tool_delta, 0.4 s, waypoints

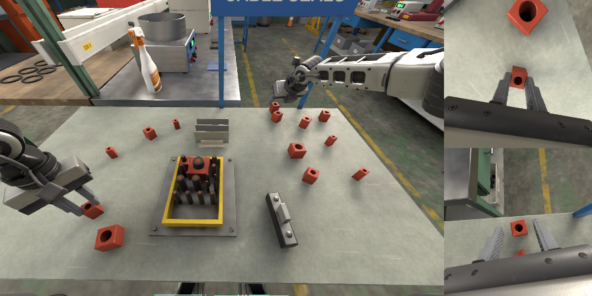R 233 357 580, -8 81 58, 99 0 13, 53. L -329 375 145, 9 99 -8, -72 0 -69, 26. Base. Head 0 49. Camera 420, 0 75 66, 100 0 0

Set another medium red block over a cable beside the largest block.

R490500515500500500500 L500500500500500500493 B500500500
